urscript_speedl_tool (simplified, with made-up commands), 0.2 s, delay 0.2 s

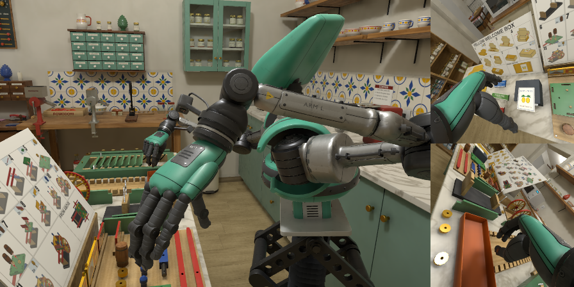R -246 403 1201, -23 96 -18, -30 -25 -92, 15, tips 15 32 124, 24 62 125, 6 62 125, -10 40 66, -22 39 59. L -55 236 387, -1 100 0, 72 1 69, 96, tips 15 12 123, 21 -106 124, 4 -106 125, -13 -107 122, -28 -104 102. Base. Camera 1366, 0 25 97, 100 -2 0

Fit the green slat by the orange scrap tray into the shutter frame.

right: speedl(in_tool([0.059, 0.150, 0.026, 0.24, 0.25, -0.64]), a=5)
right: rq_move(214)
right: set_thumb([0.000, 0.000, 0.000])
right: set_index([0.000, 0.000, 0.000])
right: set_middle([0.000, 0.000, 0.000])
right: set_ring([0.000, 0.000, 0.000])
right: set_little([0.000, 0.000, 0.000])
left: speedl(in_tool([0.000, 0.000, 0.000, 0.00, 0.00, 0.00]), a=5)
left: rq_move(0)
left: set_thumb([0.000, 0.000, 0.000])
left: set_index([0.000, 0.000, 0.000])
left: set_middle([0.000, 0.000, 0.000])
left: set_ring([0.000, 0.000, 0.000])
left: set_little([0.000, 0.000, 0.000])
set_base([0.000, 0.000, 0.00])
